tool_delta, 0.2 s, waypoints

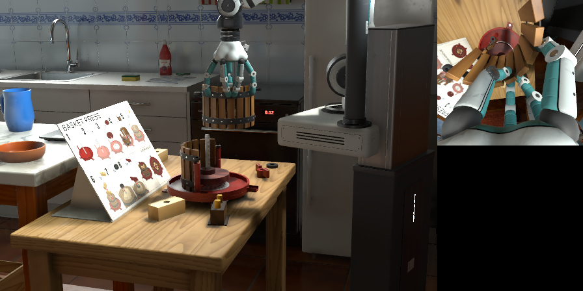R 32 261 1862, 0 100 0, 10 0 -99, 9, tips 0 -8 147, 67 -17 149, 7 13 151, -8 12 150, -65 -20 150. Base. Camera 578, 0 23 97, 100 2 0

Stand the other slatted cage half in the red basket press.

R496512495500500475491t500518488i485499501m497492497r506489495l520499500
